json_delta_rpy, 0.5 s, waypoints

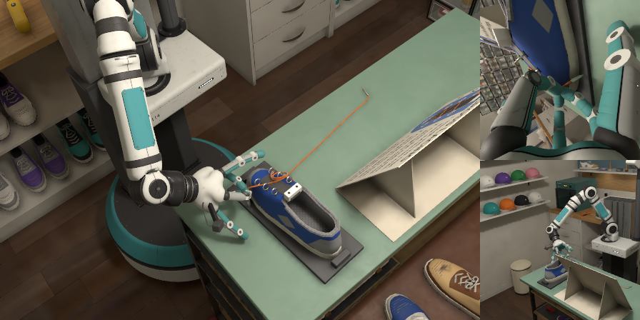R 551 -49 77, 27 76 -59, -89 -3 -46, 0, tips 0 -8 132, 99 -32 140, 6 6 135, -6 5 134, -97 -32 140. Base. Camera 1087 -420 1114, -48 33 -81, 66 75 -8

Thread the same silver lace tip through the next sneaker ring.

{"arm": {"position": {"x": -1.3, "y": -16.9, "z": -14.4}, "rotation": {"roll": -30.6, "pitch": 15.3, "yaw": -8.3}, "grip": 0.09, "thumb": {"thumb_x": 0.0, "thumb_y": -7.6, "thumb_z": -0.5}, "index": {"index_x": 13.6, "index_y": -4.2, "index_z": -10.4}, "middle": {"middle_x": 3.4, "middle_y": 7.2, "middle_z": -2.2}, "ring": {"ring_x": -3.0, "ring_y": 7.3, "ring_z": -2.1}, "little": {"little_x": -15.6, "little_y": -4.8, "little_z": -11.3}}, "base": {"forward": 0.0, "left": 0.2, "turn_left": 0.0}}
